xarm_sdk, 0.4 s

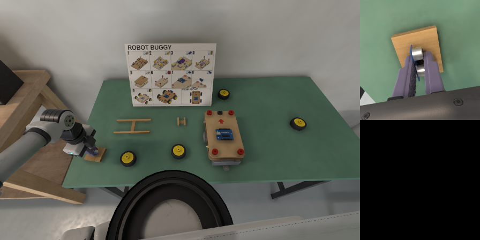R 556 317 35, 0 0 -100, 96 -28 0, 12. Base. Head -7 54. Camera 242 -9 634, 58 -7 -81, -13 -99 0
arm.set_servo_cartesian([556.0, 316.8, 35.0, -180.0, 0.1, 73.9])
arm.set_gripper_position(96)
base.move(0.0, 0.0, 0.0)
head.move(-7.4, 54.3)

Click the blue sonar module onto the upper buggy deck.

arm.set_servo_cartesian([556.7, 314.6, 52.0, -180.0, 0.0, 73.9])
arm.set_gripper_position(0)
base.move(0.2, 0.1, 0.0)
